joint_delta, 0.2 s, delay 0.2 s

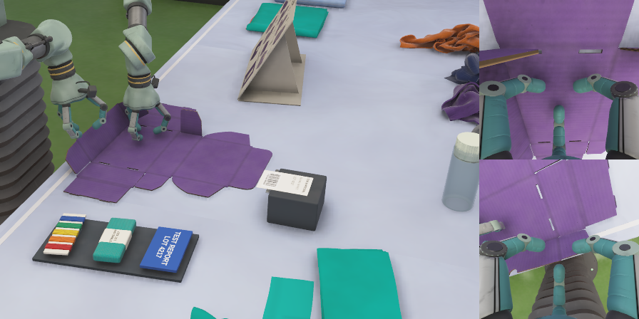R joints 90 33 -101 125 -142 100 27, 446 -119 891, 25 -1 -97, -77 -60 -19, 43, tips 0 -31 134, 25 15 131, -25 14 131. L joints 92 13 -116 84 -109 75 77, 532 51 811, 3 0 -100, 89 46 3, 45, tips 0 31 133, 27 -15 133, -26 -15 133. Torso joints 348. Base. Camera 1156 -1378 1656, -21 83 -51, 97 26 3

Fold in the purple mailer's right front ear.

R539510288619265441527502t500500499i501500501m498501502 L476493494475493484497501t500500500i500500500m500500500 T498 B500500500
